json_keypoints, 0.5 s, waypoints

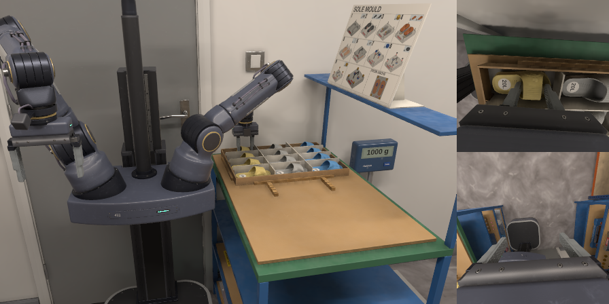R 410 -170 307, 0 0 -100, 0 -100 0, 110. L -311 435 49, 0 2 -100, 2 100 2, 48. Base. Camera 1205 80 642, -92 17 -36, 18 98 0
{"right": {"points": [410.6, -169.5, 426.7, 410.5, -104.6, 306.6, 410.4, -234.6, 306.7]}, "left": {"points": [-310.8, 432.8, 168.9, -310.4, 468.9, 49.5, -311.7, 401.2, 48.2]}, "base": [0.0, 0.0, 0.000]}

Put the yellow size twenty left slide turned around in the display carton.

{"right": {"points": [410.7, -169.7, 426.6, 410.6, -104.6, 306.7, 410.5, -234.6, 306.6]}, "left": {"points": [-267.5, 441.3, 255.0, -266.3, 497.4, 136.0, -269.9, 389.8, 134.0]}}
